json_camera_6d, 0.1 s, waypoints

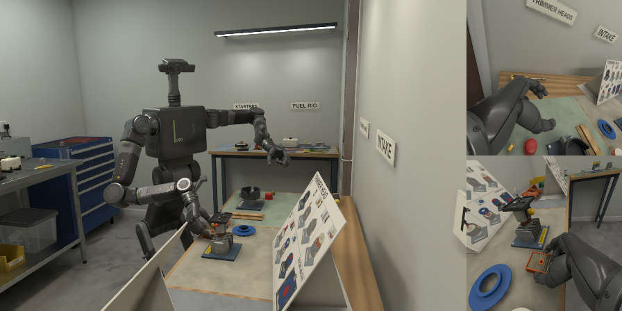R -81 285 1203, 70 71 -9, -32 20 -93, 27, tips 15 17 124, 15 75 125, 6 44 73, -9 40 64, -21 39 58. L 213 39 1550, -20 73 -66, -96 -2 26, 55, tips 15 -12 125, 24 -82 126, 7 -82 125, -10 -41 66, -21 -39 59. Base. Camera 1420, -3 -98 -20
{"right": {"position": [-0.081, 0.285, 1.203], "rotation": [0.642, -0.675, -0.365, -0.317, 0.199, -0.927], "gripper": 0.027, "thumb": [0.015, 0.017, 0.124], "index": [0.015, 0.075, 0.125], "middle": [0.006, 0.044, 0.073], "ring": [-0.009, 0.040, 0.064], "little": [-0.021, 0.039, 0.058]}, "left": {"position": [0.213, 0.039, 1.550], "rotation": [-0.176, -0.686, -0.706, -0.964, -0.025, 0.264], "gripper": 0.055, "thumb": [0.015, -0.012, 0.125], "index": [0.024, -0.082, 0.126], "middle": [0.007, -0.082, 0.125], "ring": [-0.010, -0.041, 0.066], "little": [-0.021, -0.039, 0.059]}, "base": [0.000, 0.000, 0.000]}

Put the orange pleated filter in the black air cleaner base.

{"right": {"position": [-0.081, 0.283, 1.202], "rotation": [0.645, -0.674, -0.360, -0.312, 0.197, -0.929], "gripper": 0.012, "thumb": [0.015, 0.022, 0.124], "index": [0.015, 0.069, 0.124], "middle": [0.006, 0.044, 0.067], "ring": [-0.009, 0.040, 0.060], "little": [-0.020, 0.039, 0.055]}, "left": {"position": [0.212, 0.039, 1.550], "rotation": [-0.181, -0.683, -0.707, -0.962, -0.026, 0.272], "gripper": 0.055, "thumb": [0.015, -0.012, 0.125], "index": [0.024, -0.081, 0.126], "middle": [0.007, -0.081, 0.125], "ring": [-0.010, -0.041, 0.066], "little": [-0.021, -0.039, 0.059]}, "base": [0.000, 0.000, 0.000]}
